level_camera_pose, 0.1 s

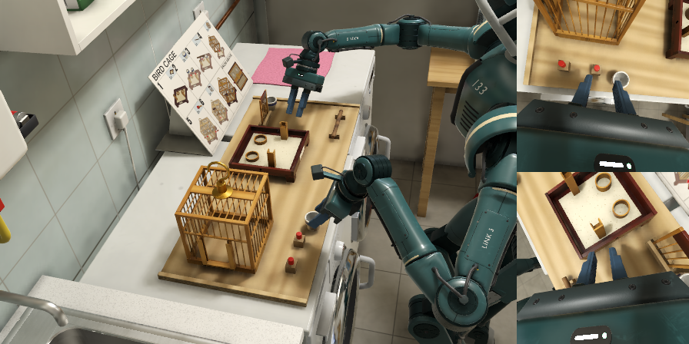R 21 906 1318, -34 82 -47, -81 0 59, 24. L 53 894 871, -53 82 23, 38 -1 92, 38. Base. Camera 1852, -6 65 76, 100 9 0
R505727579466582453419500559024 L513724468447582523538499592038 B500500500

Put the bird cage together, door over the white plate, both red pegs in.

R505726579 L514723473449582525543499590038
